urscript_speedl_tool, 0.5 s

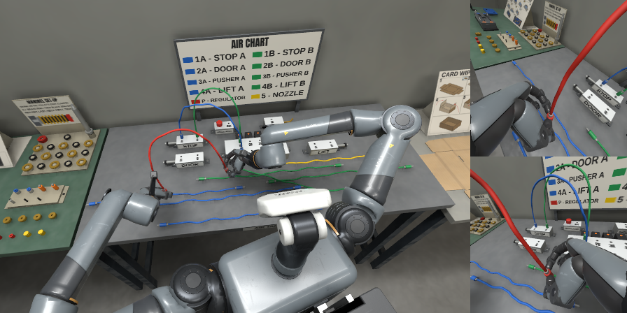R -53 742 544, -64 73 -23, -17 16 97, 0, tips 14 34 107, 25 56 110, 6 46 63, -14 43 56. L -262 740 455, 45 71 55, 89 -34 -30, 0, tips 16 -34 108, 25 -57 110, 6 -45 63, -14 -43 56. Base. Camera 854, -2 77 64, 100 3 0

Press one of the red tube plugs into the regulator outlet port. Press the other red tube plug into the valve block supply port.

speedl(in_tool([0.000, 0.000, 0.000, 0.00, 0.00, 0.00]), a=5) # right
rq_move(255) # right
set_thumb([0.000, 0.000, 0.000]) # right
set_index([0.000, 0.000, 0.000]) # right
set_middle([0.000, 0.000, 0.000]) # right
set_ring([0.000, 0.000, 0.000]) # right
speedl(in_tool([0.001, 0.000, 0.002, 0.00, 0.00, 0.00]), a=5) # left
rq_move(254) # left
set_thumb([0.000, 0.000, 0.000]) # left
set_index([0.000, 0.000, 0.000]) # left
set_middle([0.000, 0.000, 0.000]) # left
set_ring([0.000, 0.000, 0.000]) # left
set_base([0.070, -0.009, -0.510])
